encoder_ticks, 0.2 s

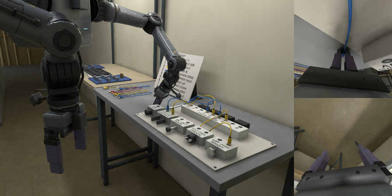R joints -35 97 8 136 -67 -14 136, 261 -383 157, 0 0 -100, 0 100 0, 94. L joints 81 49 -128 89 -69 5 -68, 321 409 17, -42 13 -90, -30 -95 0, 15. Torso joints 573. Base. Camera 549 -805 456, -21 93 -30, 97 23 1
1655,3150,2144,3598,1284,1883,3594,94,2966,2601,592,3058,1263,2103,1279,15,573,0,0,2048

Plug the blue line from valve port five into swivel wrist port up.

1658,3148,2143,3598,1281,1884,3594,94,2965,2601,592,3058,1265,2102,1279,0,573,0,0,2048
